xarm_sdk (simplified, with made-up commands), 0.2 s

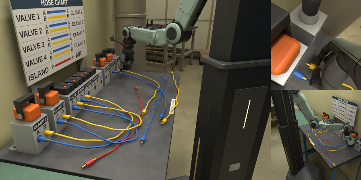R 576 269 39, -29 35 -89, 81 -42 -42, 0, tips 22 42 128, 26 69 131, 8 55 74, -14 52 66. Base. Camera -693 542 462, 89 -25 -39, -28 -96 0
arm.set_servo_cartesian([575.8, 269.4, 39.2, -154.8, -9.3, 58.2])
arm.set_gripper_position(3)
arm.move_thumb(22.0, 42.1, 127.9)
arm.move_index(26.0, 68.5, 130.8)
arm.move_middle(8.0, 54.6, 74.3)
arm.move_ring(-13.6, 52.3, 66.1)
base.move(0.0, 0.0, 0.0)

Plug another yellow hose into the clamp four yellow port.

arm.set_servo_cartesian([576.5, 271.5, 40.1, -154.4, -8.7, 55.7])
arm.set_gripper_position(0)
arm.move_thumb(25.0, 51.3, 124.5)
arm.move_index(26.4, 57.5, 124.7)
arm.move_middle(7.9, 54.5, 73.7)
arm.move_ring(-13.6, 52.3, 65.8)
